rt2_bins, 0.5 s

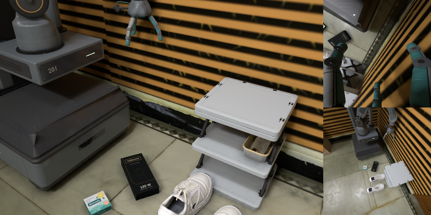R 263 328 440, 0 0 -100, 0 100 0, 142, tips 0 -82 147, 71 41 147, -71 41 147. Camera 967 -556 794, -48 70 -53, 83 56 0

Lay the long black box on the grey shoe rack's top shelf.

0 128 128 102 128 128 128 0 128 128 128 128 128 128 128 128 128
